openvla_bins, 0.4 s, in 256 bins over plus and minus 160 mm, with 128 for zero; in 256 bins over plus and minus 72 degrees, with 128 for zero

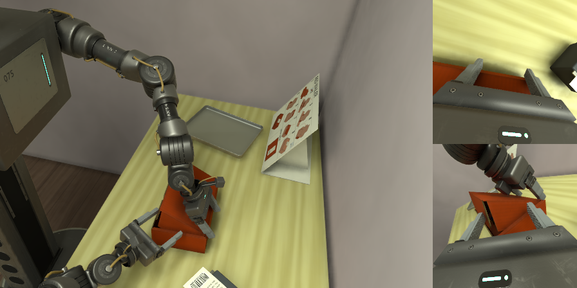R -144 230 956, 64 -40 65, 73 58 -36, 91. L -9 237 1023, 43 75 51, -17 62 -77, 90. Base. Camera 917, 8 -76 -64

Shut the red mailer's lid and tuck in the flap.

123 140 139 125 137 117 209 128 128 128 128 128 128 210 128 128 128
